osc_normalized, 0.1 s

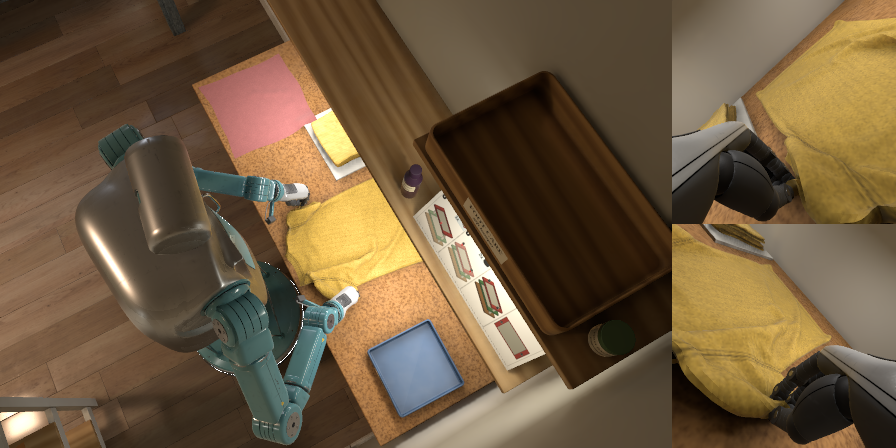R 292 -275 21, 0 0 -100, 100 8 0, 0, tips 16 44 122, 25 54 125, 5 53 124. L 359 61 21, -1 -5 -100, -98 19 0, 0, tips 10 -47 121, 17 -57 125, 4 -52 123. Base. Camera 108 -497 1698, 17 25 -95, 81 -59 -1

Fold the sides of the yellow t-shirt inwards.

[0.002, -0.041, 0.010, 0.000, 0.000, 0.025, 1.00, 0.000, 0.000, 0.000, 0.000, 0.000, 0.000, 0.000, 0.000, 0.000, -0.001, 0.032, 0.011, 0.000, 0.000, -0.029, 1.00, 0.000, 0.000, 0.000, 0.000, 0.000, 0.000, 0.000, 0.000, 0.000, 0.000, 0.000, 0.000]
